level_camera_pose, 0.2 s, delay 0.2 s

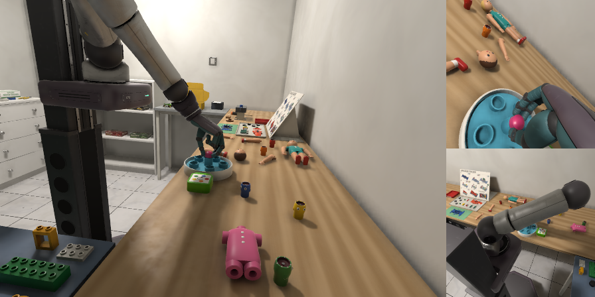R -31 246 749, 0 100 0, 100 0 3, 19, tips 16 26 124, 24 60 125, 5 60 124, -10 43 56, -22 41 51. Base. Camera 1116, 2 29 96, 100 -6 0
R492562437500600500600500503019t500500500i500500500m500500500r500500500l500500500 B500500500

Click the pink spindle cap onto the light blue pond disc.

R501550447500600500600500503046t499490500i499516500m500515501r500499504l501498505
